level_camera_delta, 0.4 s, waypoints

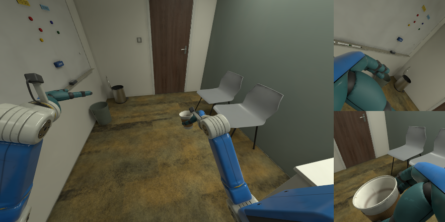R 115 382 461, -57 67 48, 64 0 77, 55, tips 15 10 124, 21 80 125, 4 79 125. L -340 187 381, 27 20 94, 96 -10 -26, 96, tips 15 12 123, 21 -106 124, 4 -106 125. Base. Head -12 35. Camera 1313, 0 58 82, 100 0 0

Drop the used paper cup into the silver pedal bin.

R502500498499500500486t500509500i501495500m500497500 L502498498500500500500 B509500499
